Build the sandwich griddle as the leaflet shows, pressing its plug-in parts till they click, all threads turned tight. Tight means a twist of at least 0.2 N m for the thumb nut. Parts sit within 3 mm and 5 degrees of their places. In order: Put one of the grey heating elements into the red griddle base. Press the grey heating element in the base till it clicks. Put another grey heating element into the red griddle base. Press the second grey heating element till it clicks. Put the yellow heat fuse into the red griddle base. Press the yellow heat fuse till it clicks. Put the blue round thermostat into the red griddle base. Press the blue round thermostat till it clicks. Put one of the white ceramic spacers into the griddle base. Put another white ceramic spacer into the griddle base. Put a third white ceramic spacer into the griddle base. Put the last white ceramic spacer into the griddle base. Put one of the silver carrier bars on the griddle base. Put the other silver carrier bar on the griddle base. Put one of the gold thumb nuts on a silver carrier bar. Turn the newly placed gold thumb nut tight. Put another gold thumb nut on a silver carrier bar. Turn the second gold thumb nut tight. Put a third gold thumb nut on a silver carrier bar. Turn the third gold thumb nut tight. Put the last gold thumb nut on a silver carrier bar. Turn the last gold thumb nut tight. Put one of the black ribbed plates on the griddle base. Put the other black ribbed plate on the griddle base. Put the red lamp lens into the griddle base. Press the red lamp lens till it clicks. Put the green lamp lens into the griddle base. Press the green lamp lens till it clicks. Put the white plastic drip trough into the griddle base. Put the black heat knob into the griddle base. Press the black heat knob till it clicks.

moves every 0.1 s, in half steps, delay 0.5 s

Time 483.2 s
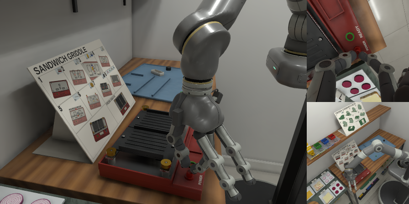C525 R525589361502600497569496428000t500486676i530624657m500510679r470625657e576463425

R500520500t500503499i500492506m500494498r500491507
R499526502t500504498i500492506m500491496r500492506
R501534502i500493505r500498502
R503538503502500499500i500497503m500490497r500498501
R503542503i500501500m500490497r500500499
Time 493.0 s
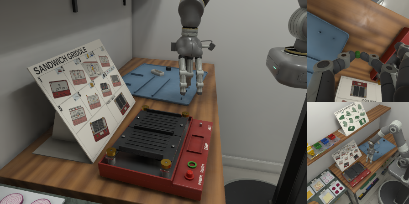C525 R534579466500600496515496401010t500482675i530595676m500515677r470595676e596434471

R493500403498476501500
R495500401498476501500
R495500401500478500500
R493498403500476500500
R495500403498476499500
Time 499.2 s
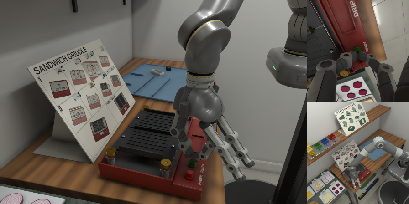C525 R528589371502600498578497438000t500488676i530623658m500509678r470624657e578458431

R499536502i500498502
R499538502m500491497
R499544502i500499500r500501499
R499548502i500502498
R501548502
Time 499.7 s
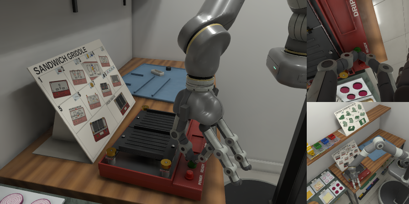C525 R528591371502600497578497438000t500489675i530618663m500509678r470616664e577459430

R502548501
hold
hold
R502534501
R502520501t500503500i500505496m500490498r500501500
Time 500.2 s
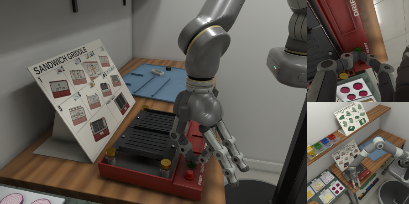C525 R528592371502600497578497438000t500491674i530614666m500510677r470615664e576460430

R502502501t500499501i500508493m500496499r500503498
R501486502t500496501i500509492m500501500r500506496
R501474504t500485501i500509492m500514500r500507494
R499466512500502500500t500477501i500509492m500523501r500506495
R497454534500510500500t500472501i500505496m500528501r500503497
R492448560501518498500t500471500i500504496m500528500
R490464591501534498500t500472500i500501499m500526500
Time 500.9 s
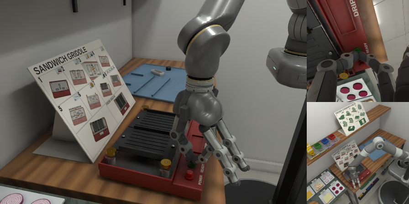C525 R528591371502600498578497438000t500489675i530617663m500509678r470618663e577459431

R489486613502550499500t500481499e524460542
R488498623502558499500
R489500625502560499500
R488500629504560499500
R489500627504558499500
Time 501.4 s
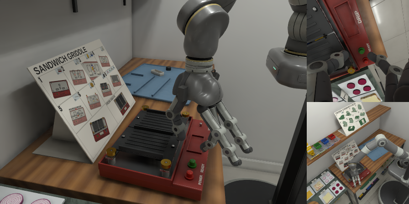C525 R527580381503600497571496430062t500457677i530624657m500543678r470624657e582450440

R488502623502558501500
R488502625502558501500
R489500627502558499500
R489500627502558499500
R488500625504558501500e502496523
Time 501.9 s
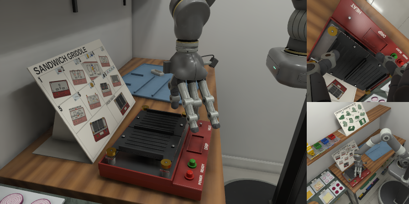C525 R524579415502600498523498403090t500442676i530625657m500555679r470625657e587442451

R488500625504558501500e499500520
R488500625502558501500
R489502627502558501500
R487500627502558501500
R488500625502558501500
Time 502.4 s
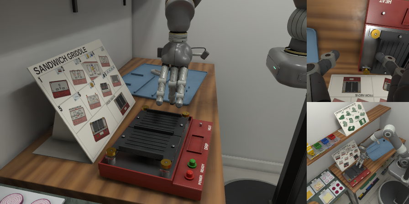C525 R521579450501600498467499406090t500442676i530625657m500556679r470625657e589439461

R490502624502558501500
R489500625502558501500
R488500625502558501500
R488500625501558502500e469526531
R489502625501558502500
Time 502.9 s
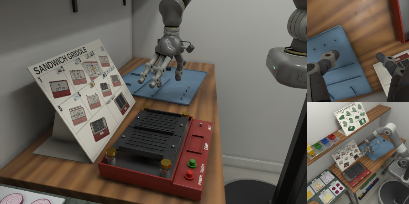C525 R517579485500600499421500438090t500442676i530625657m500556679r470625657e585441470

R489500625501558502500
R489500625502558501500
R488500625501558502500
R488502625501558502500
R489502625501558502500
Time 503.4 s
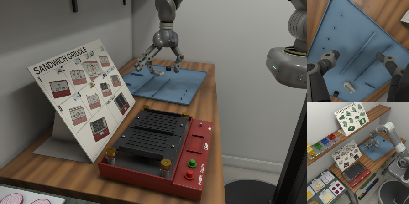C525 R514579520499600500400499490090t500442676i530625657m500556678r470625657e577448480

R489506621501556502500
R488514615501550502500
R490534591501536502500
R495550567501520502500
R498548539501508502500
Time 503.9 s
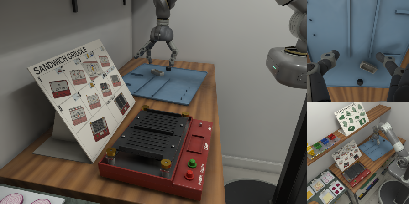C525 R511579555499600501411499546090t500442676i530625657m500556678r470625657e568460494

R497534518501502502500e491526510
R498516506
hold
hold
hold
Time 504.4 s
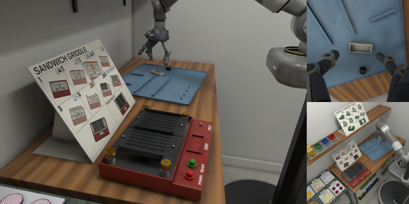C525 R509588580499600501432499574090t500442676i530625657m500556678r470625657e562477508

hold
R499500498
R499500498
hold
R501500498
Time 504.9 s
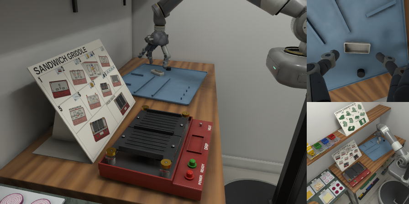C525 R508591582498600502433497574090t500442676i530625657m500556678r470625657e562478508

hold
hold
R500512500
R501526502500502500500
R501538502
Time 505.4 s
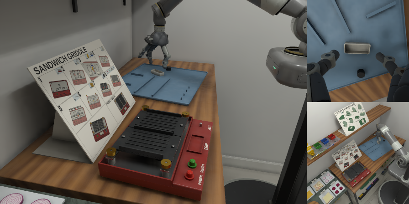C525 R508591581498600502432497574090t500442676i530625657m500556678r470625657e561478508

R501540502
R502536501
R500526500
R500514500
hold
R500500500
